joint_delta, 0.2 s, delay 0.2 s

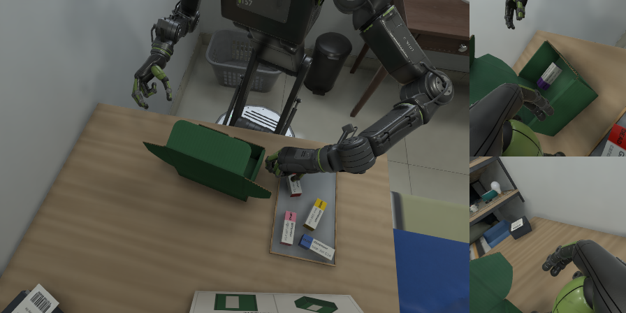R joints -10 25 -7 138 8 -55 90, 439 -165 181, 55 69 -47, 78 -63 -1, 57, tips 15 11 124, 23 82 126, 6 83 125, -10 41 66, -22 39 60. L joints 35 62 -38 100 104 -66 -72, 442 261 121, 19 -10 -98, -4 99 -11, 52, tips 15 -14 125, 24 -80 126, 7 -80 126, -10 -40 66, -22 -39 59. Torso joints 435. Base. Camera 778 271 798, -41 -20 -89, -48 88 2

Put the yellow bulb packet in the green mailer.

R501500500501500499500499t500500501i500500500m500500500l500500500 L524504508308573394298504t500502500i500498500m500498500r500500500l500500500 B500500500
